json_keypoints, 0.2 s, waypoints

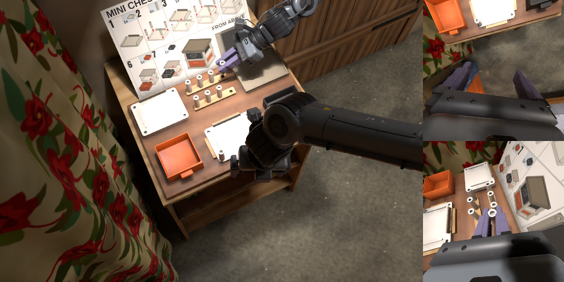R 468 -424 853, 81 -11 -57, -14 -99 0, 15. L 560 -40 995, 1 -13 -99, -91 41 -7, 94. Base. Camera 739 232 1887, -12 -39 -91, -90 43 -7
{"right": {"points": [370.6, -410.4, 921.0, 470.9, -406.9, 852.9, 465.9, -441.5, 852.8]}, "left": {"points": [558.1, -24.6, 1114.3, 507.9, -16.8, 991.5, 611.6, -63.7, 999.1]}, "base": [0.0, 0.0, 0.000]}

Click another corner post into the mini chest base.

{"right": {"points": [375.2, -380.1, 935.7, 474.0, -380.9, 866.9, 471.8, -400.8, 866.9]}, "left": {"points": [558.3, -24.3, 1114.3, 508.1, -16.5, 991.6, 611.7, -63.3, 999.1]}, "base": [-0.1, 0.0, 0.000]}
